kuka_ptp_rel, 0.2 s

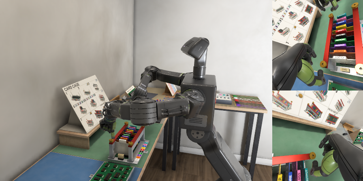R joints 96 19 -102 114 -118 100 -52, 441 -55 139, -1 1 -100, 84 -54 -1, 26, tips 17 19 108, 16 76 108, 6 44 68, -10 42 59, -22 41 53. L joints 109 64 -120 116 97 -38 -9, 442 204 141, 1 0 -100, -57 82 -1, 26, tips 18 -19 107, 17 -76 108, 6 -44 68, -10 -41 59, -22 -40 53. Torso joints 410. Base. Camera -9 1269 702, 27 -93 -26, -96 -29 2

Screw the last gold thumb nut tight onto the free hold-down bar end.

R: PTP_REL {A1 6.40, A2 3.73, A3 0.08, A4 7.32, A5 4.45, A6 -0.96, A7 -0.89}
R: GRIP(25.7)
R: SET_thumb({thumb_x -0.1, thumb_y 0.9, thumb_z -1.6})
R: SET_middle({middle_x 0.0, middle_y 0.0, middle_z 3.2})
R: SET_ring({ring_x 0.1, ring_y 0.1, ring_z 3.2})
R: SET_little({little_x -0.1, little_y -0.4, little_z 1.7})
L: PTP_REL {A1 6.30, A2 6.09, A3 0.63, A4 6.41, A5 -3.38, A6 -5.87, A7 9.21}
L: GRIP(26.3)
L: SET_thumb({thumb_x -1.4, thumb_y -0.5, thumb_z -0.1})
L: SET_index({index_x 0.0, index_y 1.2, index_z 0.2})
L: SET_middle({middle_x 0.0, middle_y -0.4, middle_z 2.7})
L: SET_ring({ring_x 0.1, ring_y 0.9, ring_z 3.9})
L: SET_little({little_x -0.5, little_y 0.1, little_z 1.3})
